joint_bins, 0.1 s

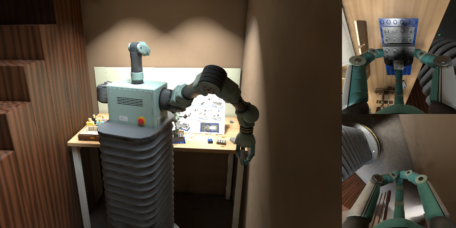R joints 52 147 -100 125 -92 55 -98, -21 -571 169, 0 0 -100, -60 -80 0, 0, tips 0 -5 146, 6 7 147, -7 6 147. L joints 84 6 -104 103 -127 92 -56, 394 -53 66, 0 -1 -100, -61 -79 1, 65, tips 0 43 147, 37 -22 147, -31 -18 146. Torso joints 409. Base. Camera -1164 -656 810, 87 34 -34, 36 -93 -1

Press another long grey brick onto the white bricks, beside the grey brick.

128 128 128 128 128 128 128 0 128 128 128 128 128 128 128 128 128 127 128 127 127 127 127 128 90 128 128 128 128 128 128 128 128 128 128 128 128 128
